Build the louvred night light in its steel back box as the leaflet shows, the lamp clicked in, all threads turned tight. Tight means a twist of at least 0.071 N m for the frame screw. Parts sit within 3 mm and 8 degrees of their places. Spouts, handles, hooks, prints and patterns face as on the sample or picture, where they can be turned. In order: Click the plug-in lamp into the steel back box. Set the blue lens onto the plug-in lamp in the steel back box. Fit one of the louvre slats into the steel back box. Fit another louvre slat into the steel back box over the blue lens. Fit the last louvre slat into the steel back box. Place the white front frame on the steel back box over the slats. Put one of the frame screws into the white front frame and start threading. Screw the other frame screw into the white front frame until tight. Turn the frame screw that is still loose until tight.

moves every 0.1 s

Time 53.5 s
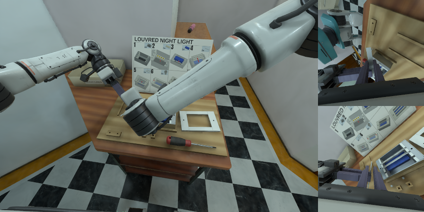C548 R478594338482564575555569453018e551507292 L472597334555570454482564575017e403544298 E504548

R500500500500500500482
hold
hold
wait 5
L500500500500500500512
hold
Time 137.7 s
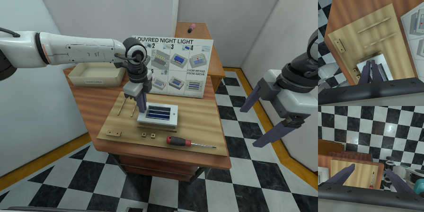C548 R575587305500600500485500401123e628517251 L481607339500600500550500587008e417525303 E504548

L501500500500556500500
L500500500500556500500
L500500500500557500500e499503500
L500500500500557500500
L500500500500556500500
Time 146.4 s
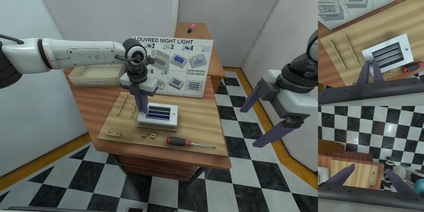C548 R575588305500600500485500401123e628518251 L481608339500600500596500473014e416528303 E504548

L500500500500442500500e502494500
L500500500500442500500
L500499500500441500500
L500500500500441500500
L500500500500442500500
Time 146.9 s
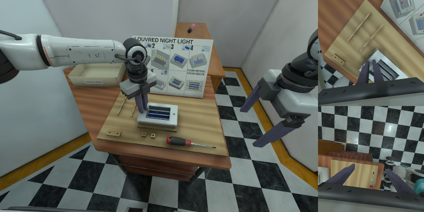C548 R575587305500600500485500401123e628517251 L481607339500600500567500574014e417526303 E504548

L500500500500442500500e500494499
L500500500500442499500
L500500500500442499500
L500500500500442500500e501494499
L500500500500441500500
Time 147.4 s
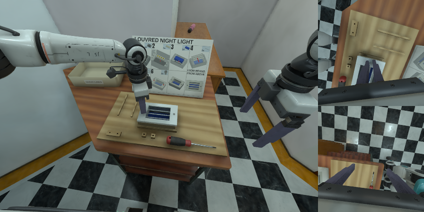C548 R575588305500600500485500401123e628517251 L481607339500600501464499593014e417523303 E504548

L500499500500441500500
L500500500500442500500
L500500500500442500500e504493500
L500500500500442500500
L500500500500442500500
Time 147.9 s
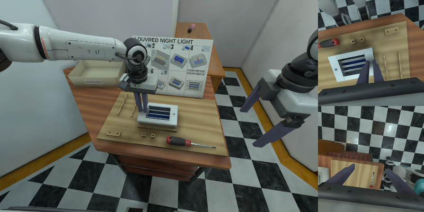C548 R575588305500600500485500401123e628517251 L481607339500600500400500509014e419520303 E504548

L500500500500442500500
L500499500500441500500e504491499
L500500500500441500500
L500500500500442500500
L500500500500442500500
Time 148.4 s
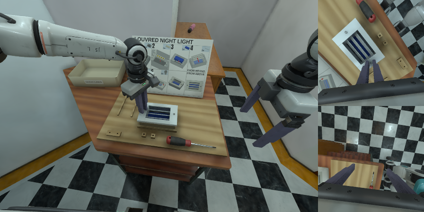C548 R575588305500600500485500401123e628517251 L481607339500600500447500415014e420516302 E504548

L500500500500444500500
L500500500500459500500
L500500500500476500500e503494499
L500500500500489500500
L500500500
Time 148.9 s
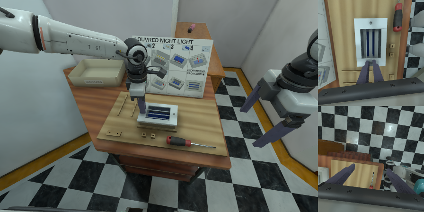C548 R575588305500600500485500401123e628517251 L481607339500600500499500400014e422513302 E504548

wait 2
L500500500500500500486
L500500500499502500500
L500500500499508500500
L500500500500517500500
L500500500500534500500
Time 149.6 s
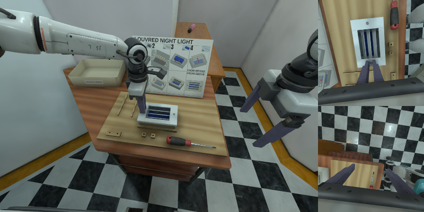C548 R575588305500600500485500401123e628517251 L481607339500600499486499401014e422514302 E504548

L500500499500550499500
L500500500500557499500
L499500501501558500500
L500500501500558500500
L500500501500558500500e499505501
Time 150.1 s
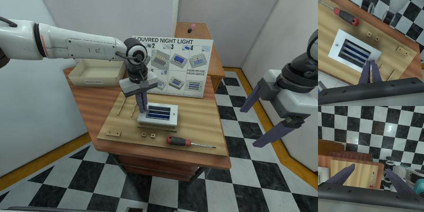C548 R575588305500600500485500401123e628517251 L481607339500600499408499461007e419519303 E504548

L500500501500558500500
L500500501501559500500
L500500501501559499500
L500500501500558499500
L500500501500558500500e499503500
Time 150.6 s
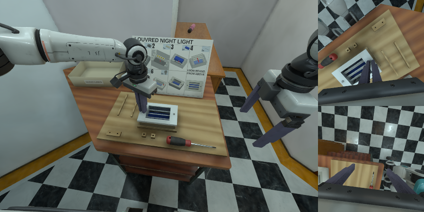C548 R575588305500600500485500401123e628518251 L481607339500600500424500565007e418522303 E504548

L500500501500558500500
L501500501500558500500
L501500500500558499500
L501500500500559499500
L501500500500559500500e499502500
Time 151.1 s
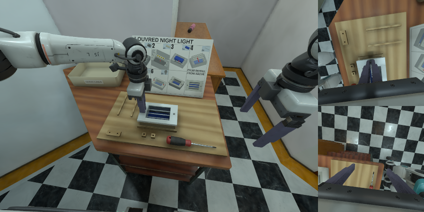C548 R575587305500600500485500401123e628517251 L481607339500600500525500597007e417525303 E504548

L501500500500558500500
L501500500500558500500
L501500500500559500500
L501500500500559500500
L500500500500558500500e499503500
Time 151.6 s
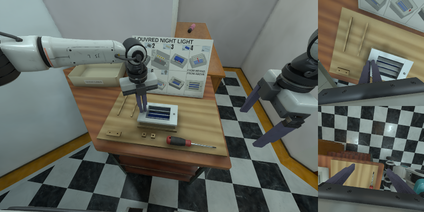C548 R575587305500600500485500401123e628517251 L481607339500600500598500521007e417527303 E504548

L500500500500558500500
L500500499500558500500
L500500499500555500500
L500500500500541500500e500500500
L500500500500525500500
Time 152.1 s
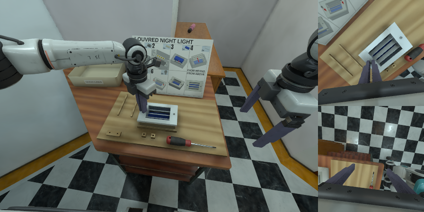C548 R575587305500600500485500401123e628517251 L481607339500600500571500430007e416529303 E504548

L500500500500512500500
hold
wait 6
L500500500500500500510
L500500500500500500507
hold
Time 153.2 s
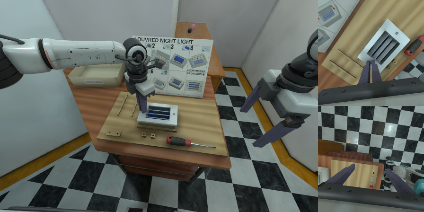C548 R575588305500600500485500401123e628517251 L481607339500600500563500422007e416529303 E504548

hold
hold
hold
hold
hold
L500500500500486500500
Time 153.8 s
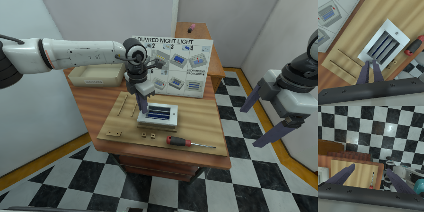C548 R575588305500600500485500401123e628517251 L481607339500600500563500422014e416529303 E504548

L500500500500470500500
L500500500500458500500
L500500500500450500500
L500500500500446500500e500493499
L500500500500445500500
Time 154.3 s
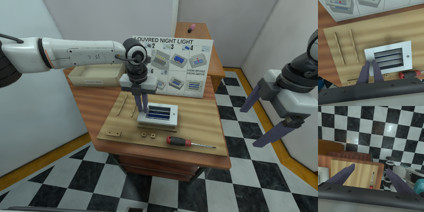C548 R575588305500600500485500401123e628517251 L481608339500600500600500492014e417527303 E504548

L500499500500445499500
L500500500500445500500
L500500500500445500500
L500500500500445500500
L500500500500445500500e502495500
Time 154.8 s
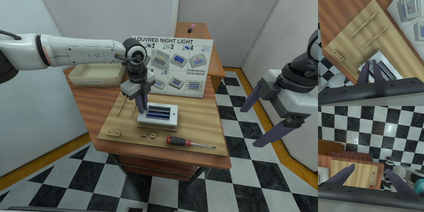C548 R575587305500600500485500401123e628517251 L481607339500600500557500582014e417526303 E504548

L500500500500448500500
L500500500500461500500
L500500500500477500500
L500500500500489500500
hold
